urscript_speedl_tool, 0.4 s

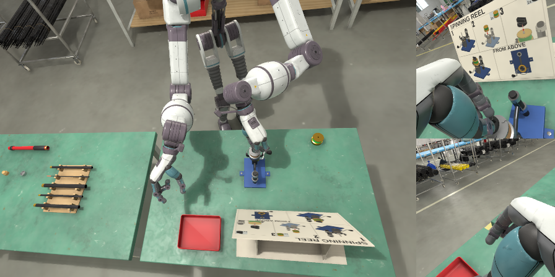R -287 893 270, 27 75 -60, -91 0 -42, 39, tips 22 17 153, 21 99 155, 8 54 93. L 53 909 463, 4 100 -7, -55 8 83, 4, tips 21 -46 153, 30 -69 155, 6 -73 154. Base. Camera 1098, -14 86 49, 99 16 0

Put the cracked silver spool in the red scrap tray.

speedl(in_tool([0.000, 0.000, 0.000, 0.00, 0.00, 0.00]), a=5) # right
rq_move(171) # right
set_thumb([0.000, 0.000, 0.000]) # right
set_index([0.000, 0.000, 0.000]) # right
set_middle([0.000, 0.000, 0.000]) # right
speedl(in_tool([0.000, 0.001, -0.011, 0.00, 0.01, 0.00]), a=5) # left
rq_move(255) # left
set_thumb([0.000, 0.000, 0.000]) # left
set_index([0.000, 0.000, 0.000]) # left
set_middle([0.002, -0.003, 0.002]) # left
set_base([0.000, 0.000, 0.000])
